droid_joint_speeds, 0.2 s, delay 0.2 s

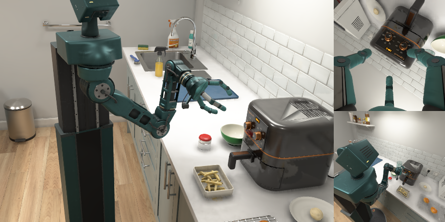R joints -90 43 129 -80 -106 -108, 268 441 323, 56 66 -49, -80 58 -14, 90, tips 0 -53 152, 46 27 152, -46 27 152. Torso joints 675. Base. Camera 1199 -378 878, -77 47 -44, 50 87 5

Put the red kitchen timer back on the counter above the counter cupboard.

done
